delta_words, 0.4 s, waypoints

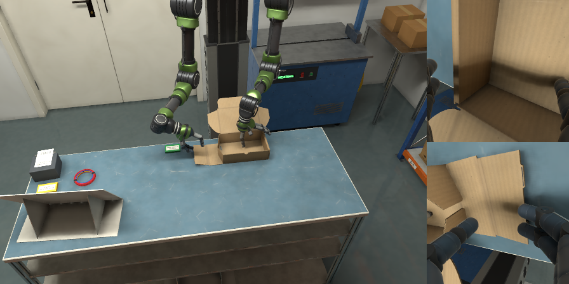R -117 1186 1208, 46 89 5, -89 46 -1, 44, tips 0 -31 146, 12 31 147, -12 30 146. L 188 1201 1276, 48 88 5, -86 48 -15, 126, tips 0 75 145, 12 -74 146, -12 -74 146. Base. Camera 2055, -2 69 72, 100 3 0

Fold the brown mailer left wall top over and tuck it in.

R left 13 down 33 near 1 tipaway 0 close 1t500500500i500499499m500500501 L right 4 down 6 away 2 tipright 2 close 10t500496502i500500500m500500500
